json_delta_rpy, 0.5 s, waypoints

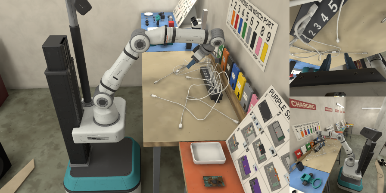R 555 55 93, -42 35 -84, -62 -79 -2, 42. Base. Camera 280 -1175 772, 1 81 -59, 100 -2 -1

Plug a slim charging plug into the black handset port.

{"arm": {"position": {"x": -3.4, "y": -0.9, "z": -61.1}, "rotation": {"roll": 1.9, "pitch": 5.0, "yaw": -2.0}}, "base": {"forward": 0.1, "left": 0.0, "turn_left": 0.0}}
